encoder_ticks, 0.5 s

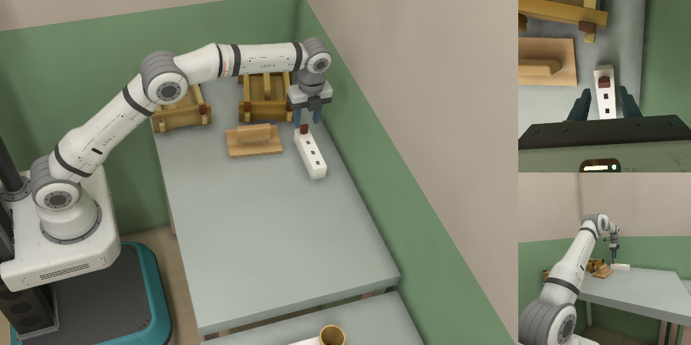R joints 0 44 55 0 81 93, 735 6 101, 0 1 -100, 100 -4 0, 44. Torso joints 292. Base. Camera 250 -961 1152, 22 60 -77, 95 -31 3
2044,2546,2677,2053,2968,3102,44,292,0,0,2048

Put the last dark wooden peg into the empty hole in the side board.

2043,2549,2736,2051,2902,3103,34,292,0,0,2048
